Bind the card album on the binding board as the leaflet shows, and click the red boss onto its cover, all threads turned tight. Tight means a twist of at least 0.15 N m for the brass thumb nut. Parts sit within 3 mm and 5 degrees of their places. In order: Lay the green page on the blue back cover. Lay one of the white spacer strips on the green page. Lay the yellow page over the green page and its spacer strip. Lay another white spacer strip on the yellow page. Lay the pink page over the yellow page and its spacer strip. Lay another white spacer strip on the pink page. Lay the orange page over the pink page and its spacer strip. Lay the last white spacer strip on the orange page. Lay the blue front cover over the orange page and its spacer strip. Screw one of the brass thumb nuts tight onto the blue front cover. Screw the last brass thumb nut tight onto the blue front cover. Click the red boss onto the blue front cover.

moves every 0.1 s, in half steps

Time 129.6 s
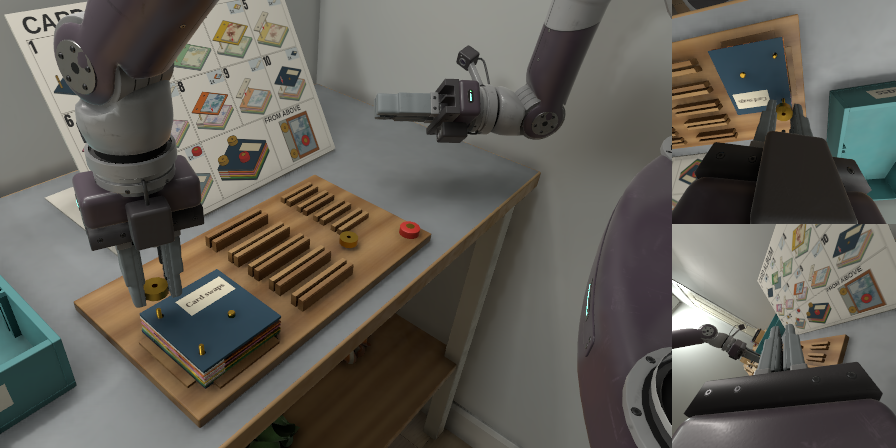C536 R516580427400500491494570571008e581512419 L459598349501600499413500451023e504495324

L500522500
L502508498
L502502498
hold
hold
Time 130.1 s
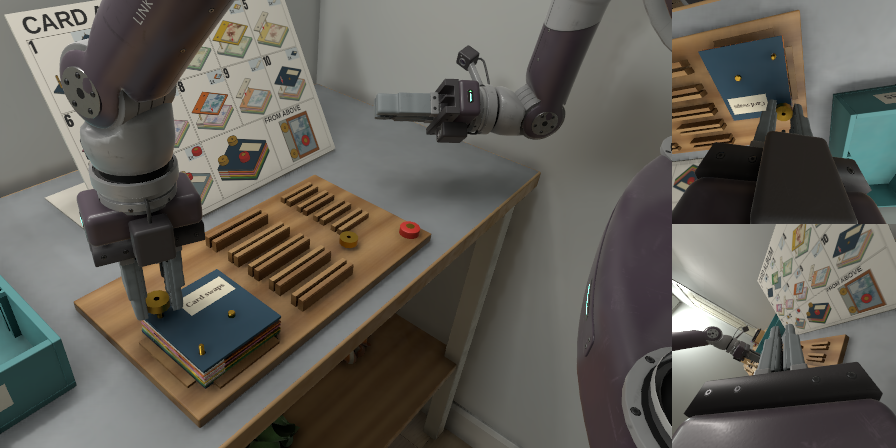C536 R516580427400500491494570571008e581512419 L459602349500600500413500451023e503497324

L500500500
L500502500
L502502500
L502504498
L502504498
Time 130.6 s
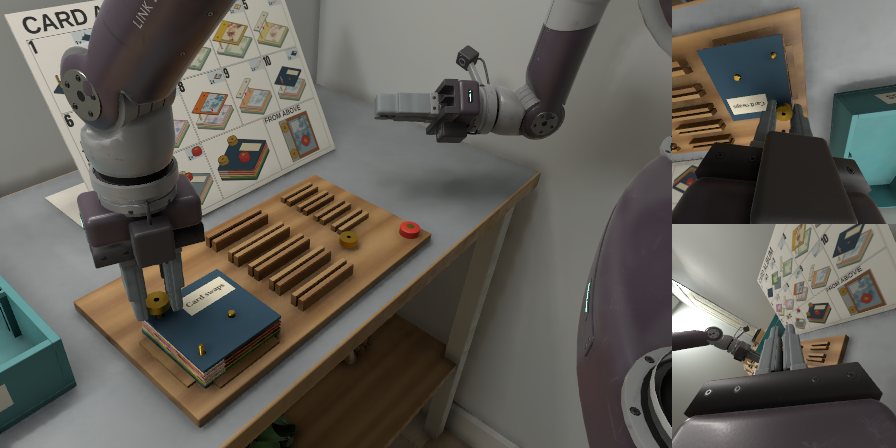C536 R516580427400500491494570571008e581512419 L459603350500600500413500451023e503498325

L500504498
L500502498
hold
hold
hold
L502500498
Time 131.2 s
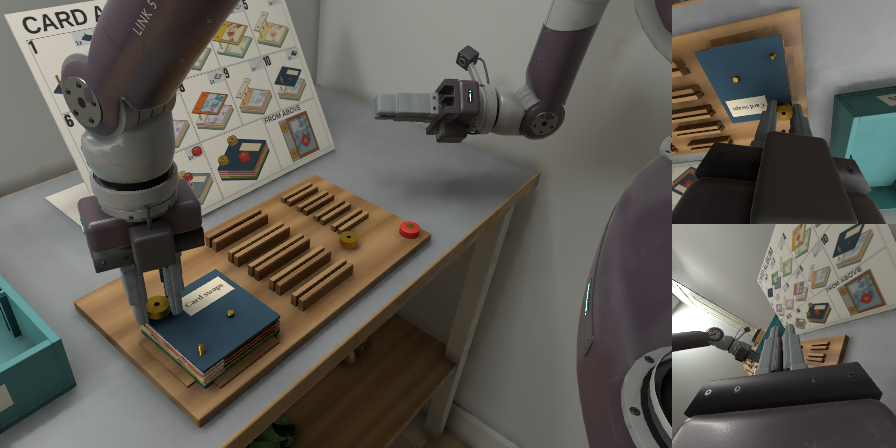C536 R516580427400500491494570571008e581512419 L459604350500600500413500451022e503499325

L502504498500508500500
L502504498500548500500
L502500498500588500500
L500500498500608500500
L500500498500614500500
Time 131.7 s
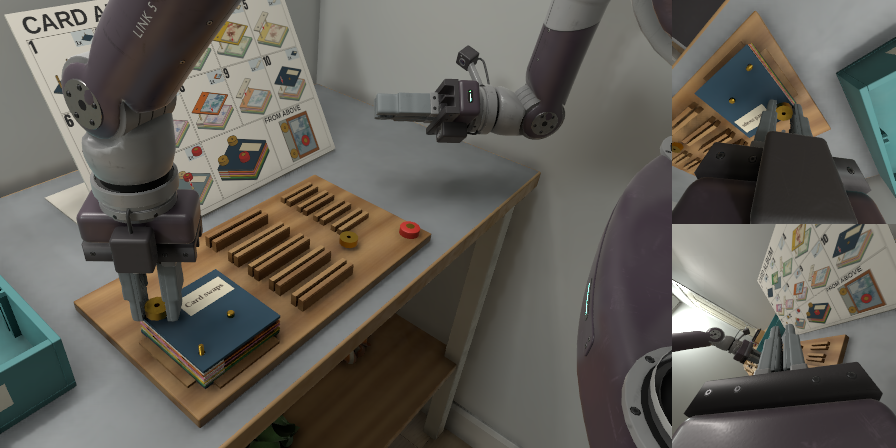C536 R516580427400500491494570571008e581512419 L459604350500600500400500504022e503499325

L498500498500614500500
L498500500500614500500
L498500500500614500500
L498500500500612500500
L498500500500612502500
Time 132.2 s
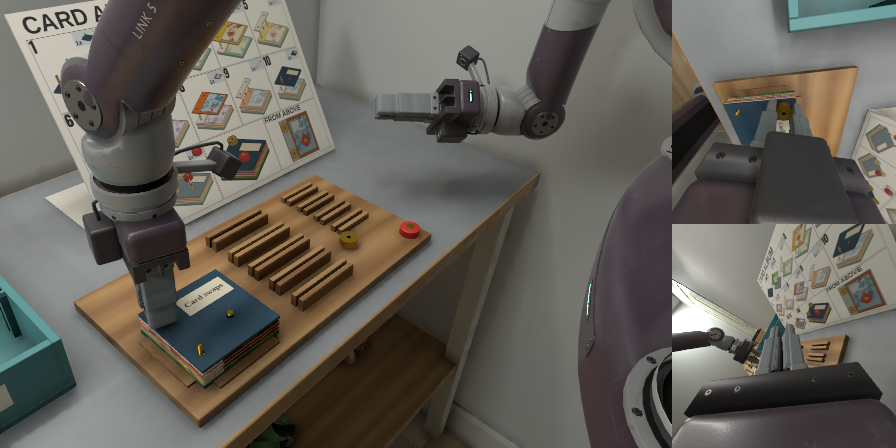C536 R516580427400500491494570571008e581512419 L459604350501600500455500589022e502499325

L498500502500614502500
L498500502500614500500
L498500502498614500500
L498500502500614502500
L500500504500612502500
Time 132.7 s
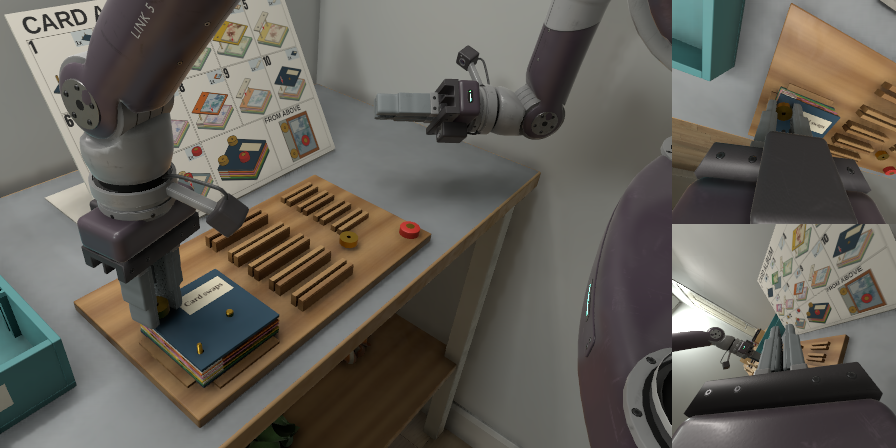C536 R516580427400500491494570571008e581512419 L459604350501600500556500583022e502499325

L500500504500612502500
L500500504500614502500
L502500504500614502500
L502500504500614500500
L502500504500614500500
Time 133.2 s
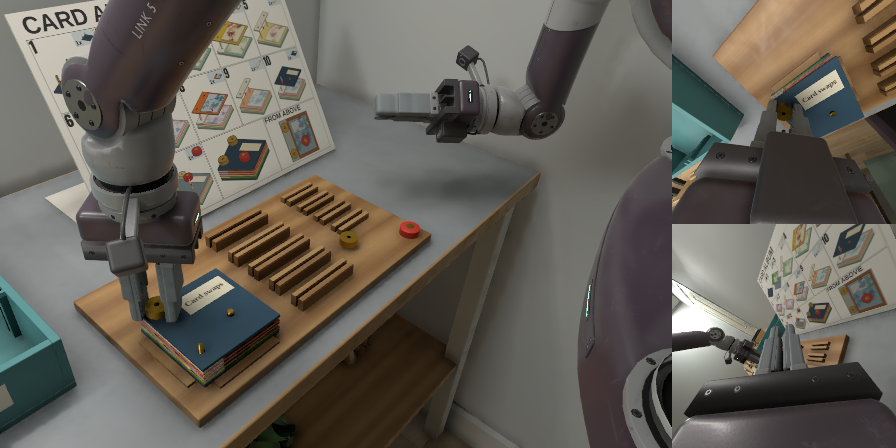C536 R516580427400500491494570571008e581512419 L459604350501600500600499491022e502499325

L502500504500614500500
L504500502500614500500
L504500502500612500500
L504500502500612500500
L506500500500614500500
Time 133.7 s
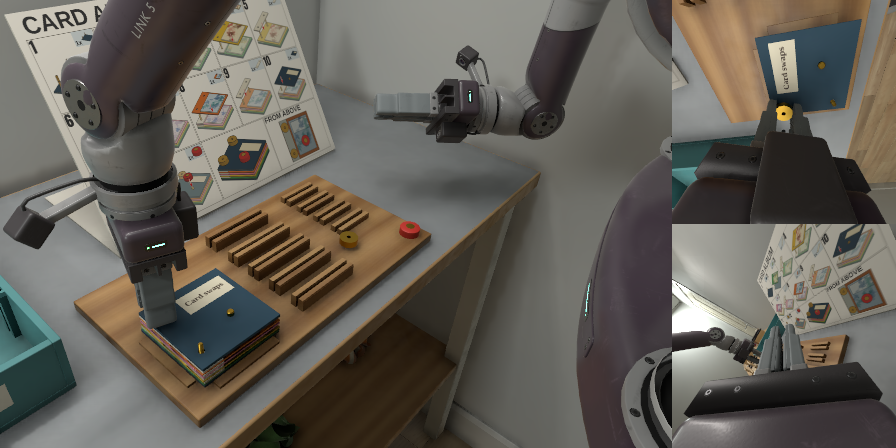C536 R516580427400500491494570571008e581512419 L459604350500600500541500409022e502499325

L506500500500614500500
L504500500498606500500
L504500498498566500500
L504500498500524500500
hold
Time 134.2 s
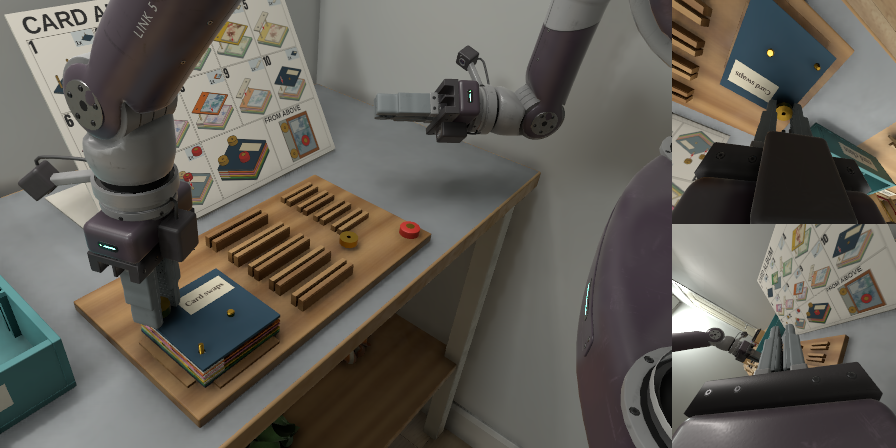C536 R516580427400500491494570571008e581512419 L459604350500600500470500405022e503499325

hold
L504500500498498500510
L504500500498498500509
L502498500500492500500
L500498498502452500500
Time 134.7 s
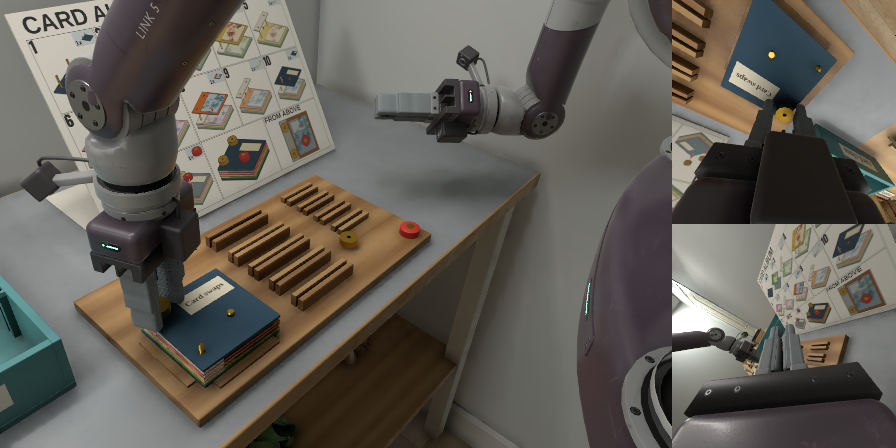C536 R516580427400500491494570571008e581512419 L459605350500600500472500404031e503499325

L498500498502406500500
L500500498500386500500
L500498500500382500500
L500498500500382500500
L502498498500382500500
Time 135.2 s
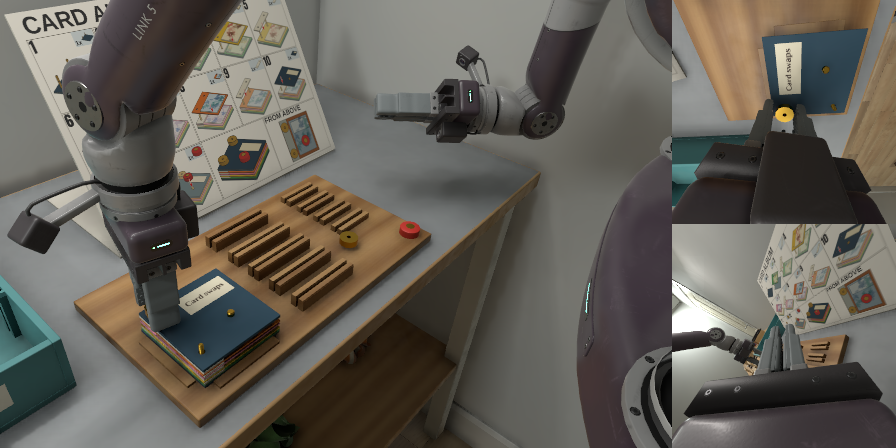C536 R516580427400500491494570571008e581512419 L459605350500600500566500425031e502499325

L502498498500382500500
L502498498500382502500
L502498498502382502500
L502498498502382500500
L500498498502380500500
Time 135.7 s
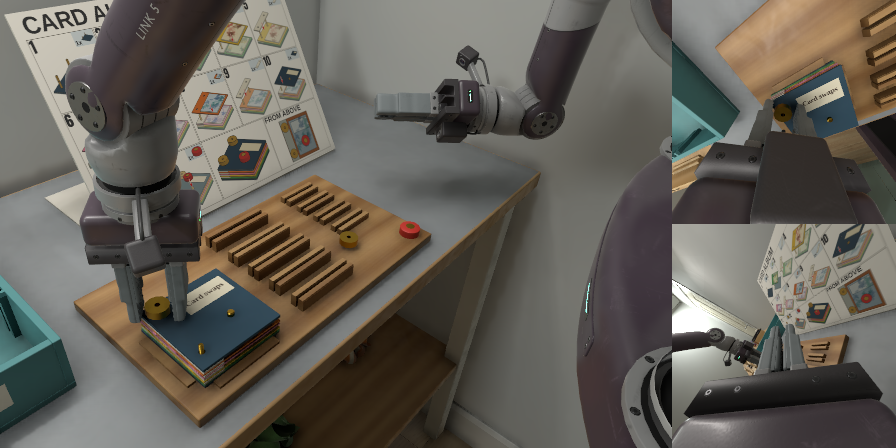C536 R516580427400500491494570571008e581512419 L459605350500600500597500525031e503499325

L500500500500380500500
L500500500500382500500
L500498498502382500500
L502498498502382500500
L502498498502382500500
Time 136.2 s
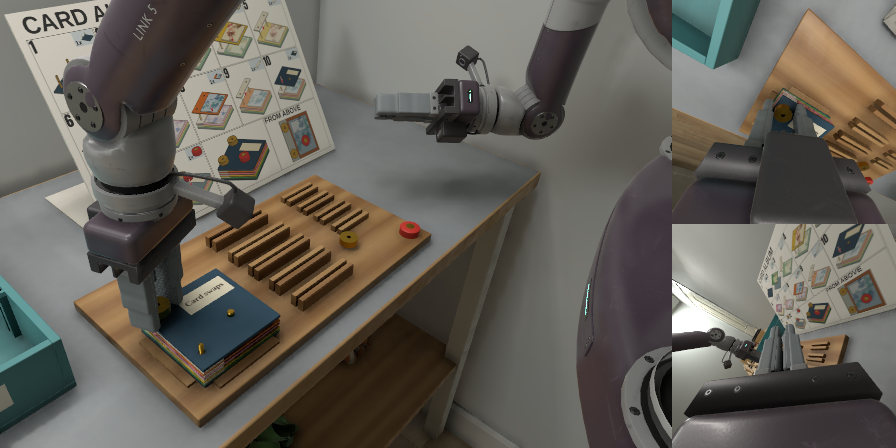C536 R516580427400500491494570571008e581512419 L459605350500600500520500598031e502499325

L502498498502382500500
L502498498500382500500
L500498498500382500500
L500498500502382500500
L502498498502382500500
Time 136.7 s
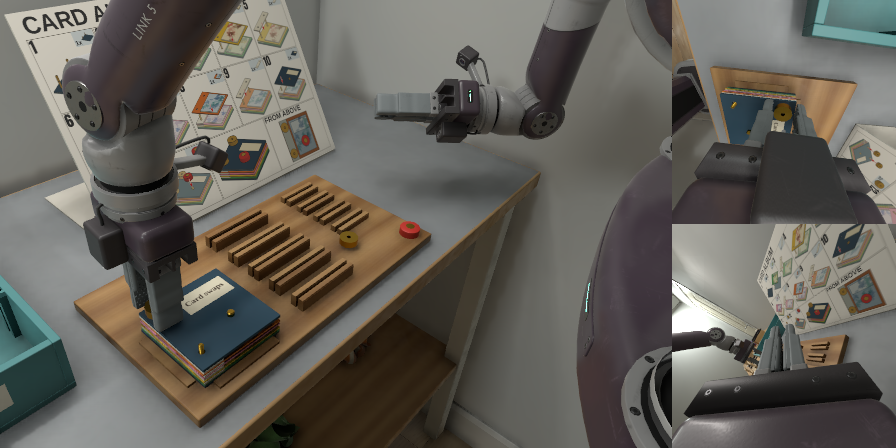C536 R516580427400500491494570571008e581512419 L459605350500600500421500562031e502499325

L502498498500382500500
L502498498500382500500
L502500500500382502500
L500500498502382502500
L500498498502390500500
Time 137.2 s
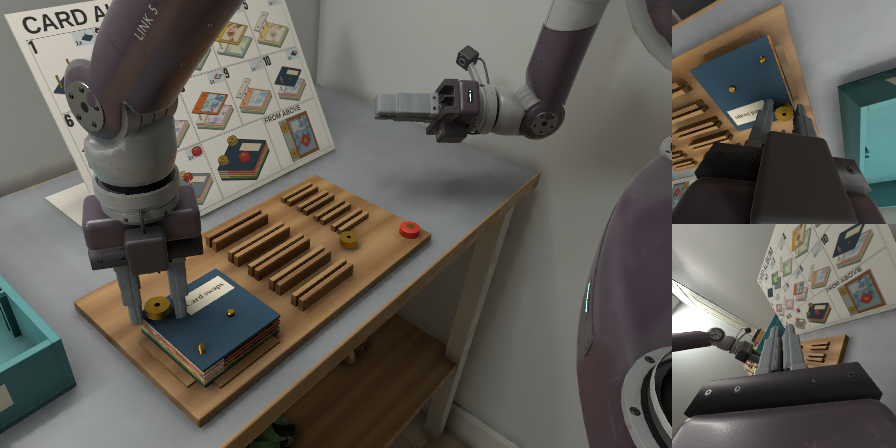C536 R516580427400500491494570571008e581512419 L459605350500600500410500457031e502499325

L502498498500432500500
L502498500500476500485
L502498500500496500500
hold
L502498498
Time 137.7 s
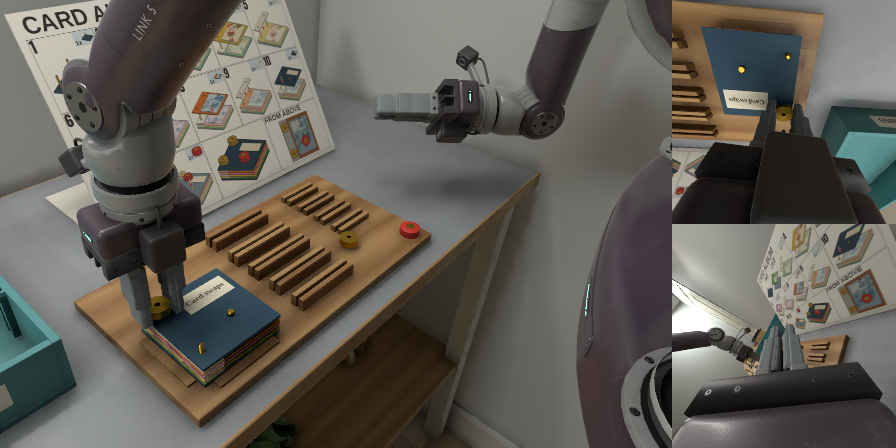C536 R516580427400500491494570571008e581512419 L459605350500600500427500432023e502499325

L502498498500510500500
L502498498500550500490
L502498498500592500500
L502498498500614500500
L500498498500618500500
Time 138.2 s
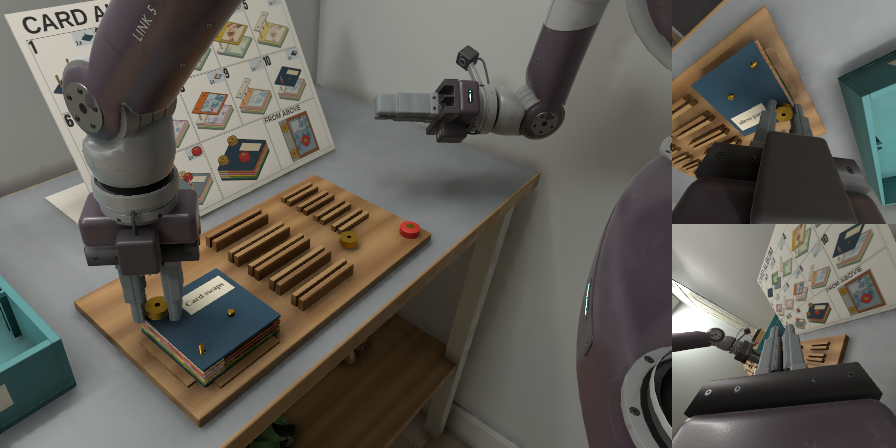C536 R516580427400500491494570571008e581512419 L459605350500600500400500494023e502499325

L500498498498618500500
L500498498498618502500
L502498500500618500500
L500498500500618500500
L500498500500618500500
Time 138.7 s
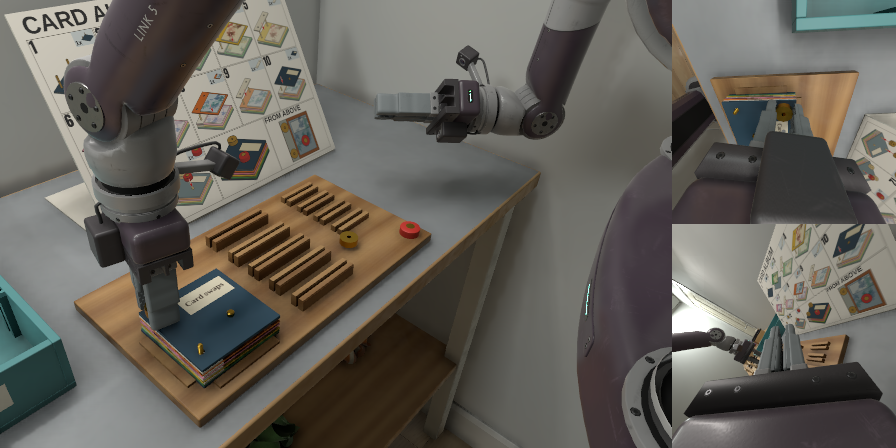C536 R516580427400500491494570571008e581512419 L459605350500600500450500587023e502499325

L500498500500618500500
L500498500500618500500
L500498500500618500500
L500498500498620500500
L500498500498618500500
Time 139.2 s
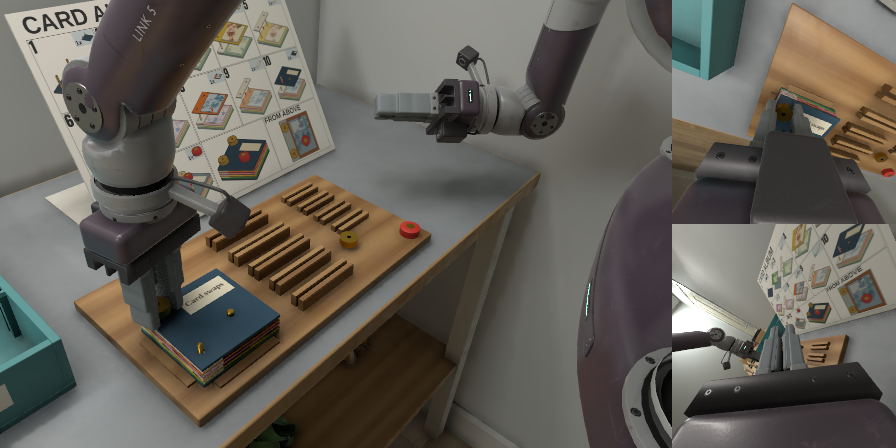C536 R516580427400500491494570571008e581512419 L459605350501600500555500583023e502499325

L500498500500618502500
L500498500500618502500
L500498500498618502500
L500498500498618500500
L500498500500618500500
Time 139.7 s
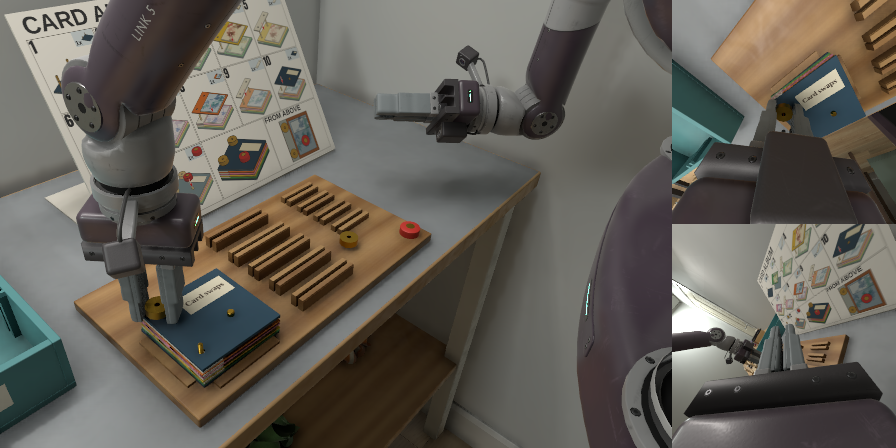C536 R516580427400500491494570571008e581512419 L459605350501600500599499488023e502499325

L502498500500618500500
L502498500500618502500
L502498500500618500500
L502498500500618500500
L502498500500620500500
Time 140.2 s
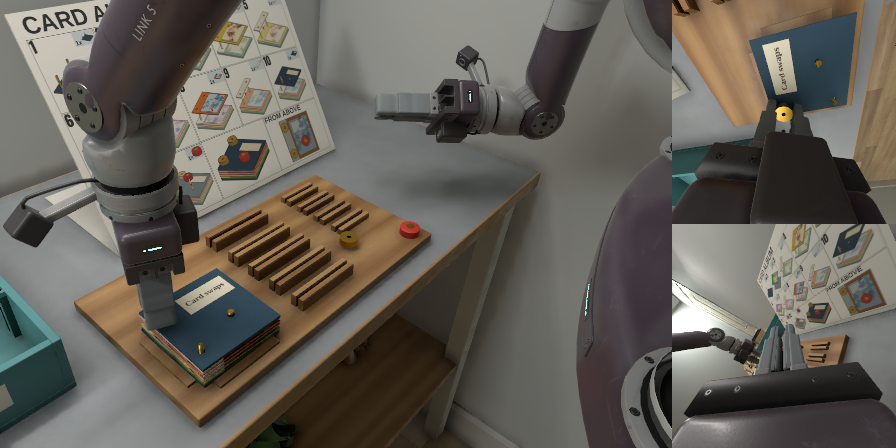C536 R516580427400500491494570571008e581512419 L459605350500600500534500406023e502499325

L502498500500620500500
L502498500500610500500
L502498500500568500500
L502498500500524500500
L502498498500504500500
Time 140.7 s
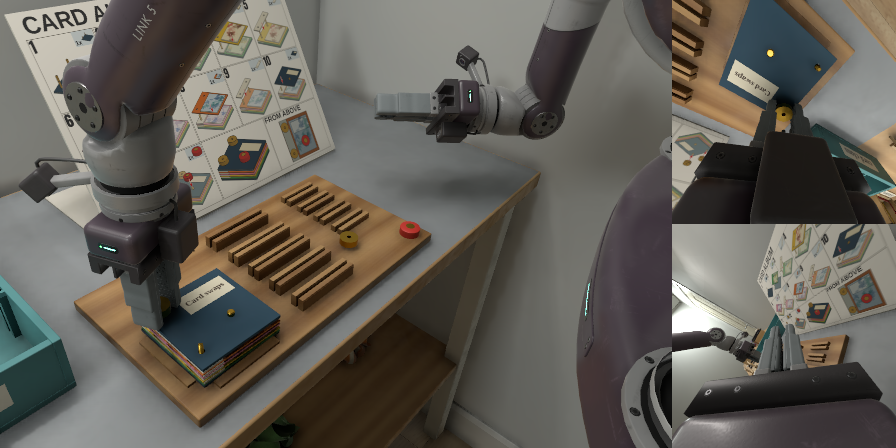C536 R516580427400500491494570571008e581512419 L459605350500600500470500404023e502499325

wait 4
L502498500
hold
hold
L502498500500500500510
L502498500500500500508
hold
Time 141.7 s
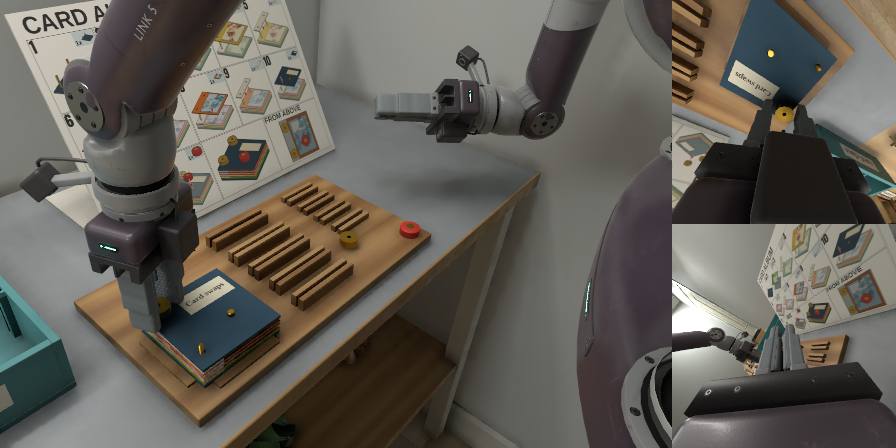C536 R516580427400500491494570571008e581512419 L459605350500600500470500404031e502499325

L502498498
L502498498500474500500
L502498498500426500500
L502498498502394500500
L500498498502384502500
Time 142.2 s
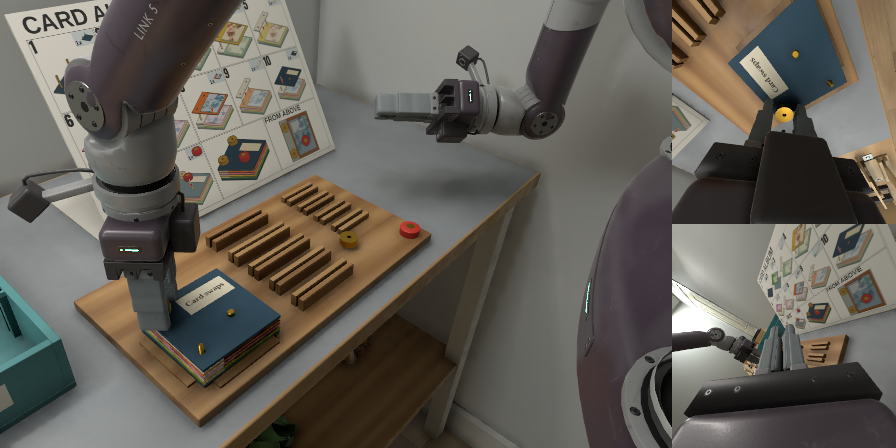C536 R516580427400500491494570571008e581512419 L459605350500600500516500401031e502499325

L500498498500382500500
L502498500500382500500
L502498500500380500500
L502498498500382500500
L500498498502382500500
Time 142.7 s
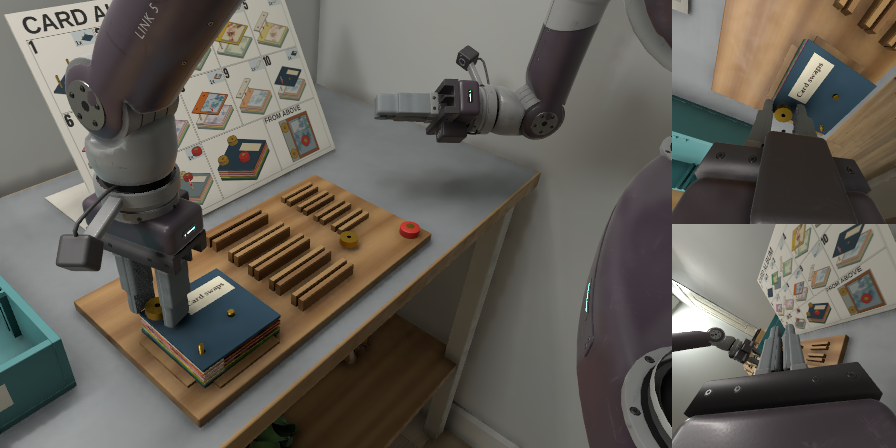C536 R516580427400500491494570571008e581512419 L459605350500600500596500471031e502499325

L500498498502382500500
L502498498500382500500
L502498498500382500500
L500498498500382500500
L500498498502382500500
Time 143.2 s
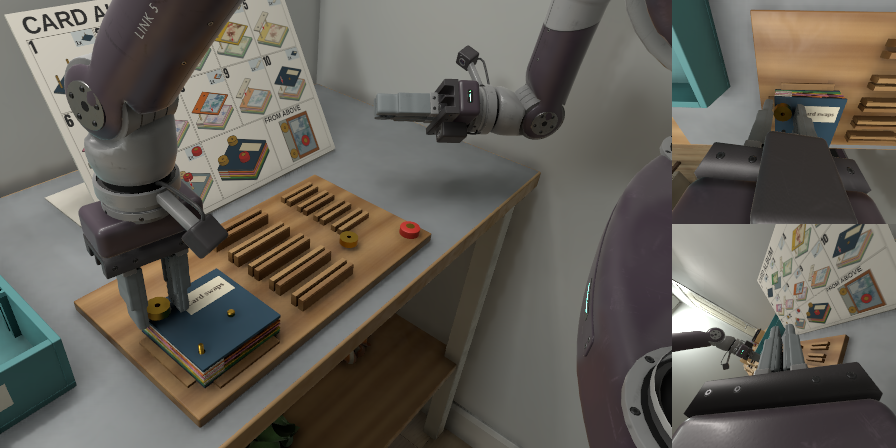C536 R516580427400500491494570571008e581512419 L459605350500600500569500572031e502499325

L502500500502382500500
L502500498500382500500
L502498498500382500500
L500498498502382502500
L500498500502382502500
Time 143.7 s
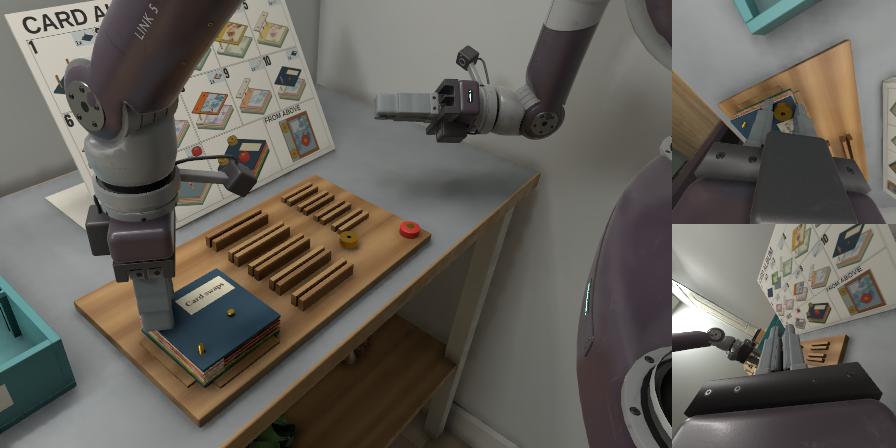C536 R516580427400500491494570571008e581512419 L459605350500600500466500594031e502499325

L502498500502382500500
L502498498502382500500
L500498498500382500500
L500498498500382500500
L502498498502382500500
